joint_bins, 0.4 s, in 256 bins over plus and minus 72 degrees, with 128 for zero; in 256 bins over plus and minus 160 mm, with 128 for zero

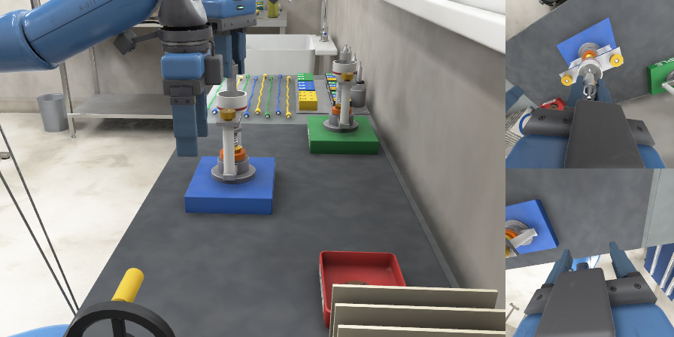R joints 2 26 89 0 -113 -1, 578 -233 1056, 1 0 -100, -1 -100 0, 72. L joints -22 40 72 0 -112 167, 610 3 1105, 0 0 -100, 57 82 1, 25. Torso joints 831. Base. Camera 706 -886 1288, -6 92 -39, 100 6 -1

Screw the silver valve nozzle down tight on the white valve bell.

128 128 128 128 128 128 195 128 127 125 128 132 128 43 128 128 128 128
